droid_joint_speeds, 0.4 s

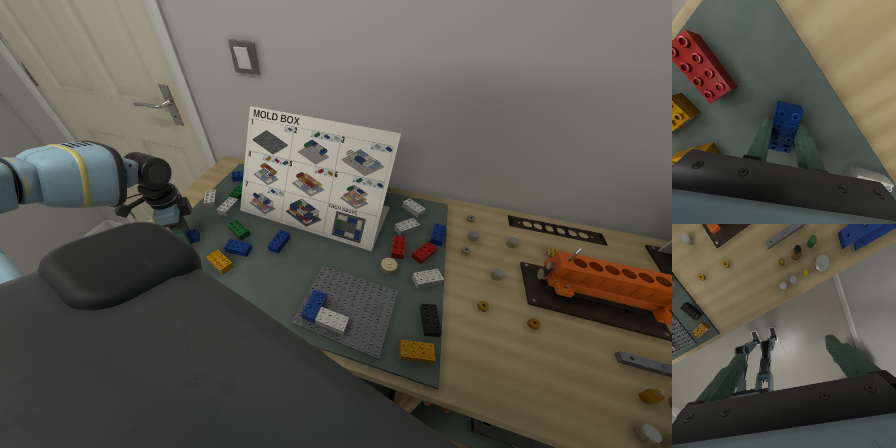R joints 129 68 -87 119 -70 106 -126, 368 -330 332, 0 0 -100, 0 -100 0, 110. L joints 88 92 -99 84 94 -64 -47, 316 656 28, 0 -1 -100, 61 79 -1, 30. Torso joints 481. Base. Head 33 45. Camera 128 44 565, 59 38 -71, 54 -84 0

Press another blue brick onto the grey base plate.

[0.00, 0.00, 0.00, 0.00, 0.00, 0.00, 0.00, 0.00, 0.09, 0.13, 0.18, 0.24, -0.09, -0.26, 0.11, 1.00, 0.000, 0.000, 0.000, 0.000, 0.00, 0.00]
